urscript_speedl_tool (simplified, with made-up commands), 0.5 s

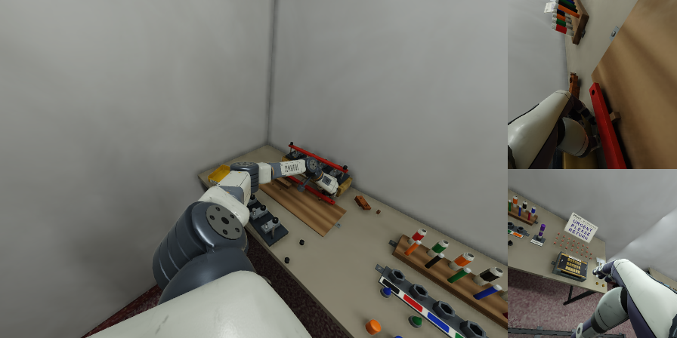R 461 175 -431, 0 100 0, 92 0 40, 96, tips 15 -12 123, 21 106 124, 4 106 125, -13 107 122, -28 104 102. L 367 600 614, 31 86 40, -79 0 61, 8, tips 15 -31 125, 15 -63 125, 6 -44 74, -10 -40 66, -21 -39 60. Base. Head 67 36. Camera 609, 0 59 81, 100 0 0

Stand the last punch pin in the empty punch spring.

right: speedl(in_tool([0.000, 0.000, 0.000, 0.00, 0.00, 0.00]), a=5)
right: rq_move(0)
right: set_thumb([0.000, 0.000, 0.000])
right: set_index([0.000, 0.000, 0.000])
right: set_middle([0.000, 0.000, 0.000])
right: set_ring([0.000, 0.000, 0.000])
right: set_little([0.000, 0.000, 0.000])
left: speedl(in_tool([0.000, 0.000, 0.000, 0.00, 0.00, 0.00]), a=5)
left: rq_move(254)
left: set_thumb([0.000, -0.015, 0.000])
left: set_index([0.002, 0.015, 0.001])
left: set_middle([0.000, 0.000, 0.000])
left: set_ring([0.000, 0.000, 0.000])
left: set_little([0.000, 0.000, 0.000])
set_base([0.000, 0.000, 0.000])
set_head([0.00, 0.00])
